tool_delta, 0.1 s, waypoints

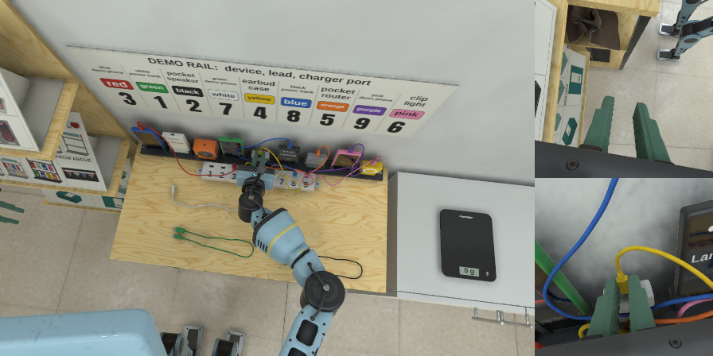R -26 1039 403, 11 40 91, 99 0 -12, 11. L -711 955 189, 40 91 -11, -24 -1 -97, 22. Base. Camera 1123, 0 95 30, 100 0 0

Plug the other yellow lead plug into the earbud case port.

R500500500500499500489 L500500500 B500500500
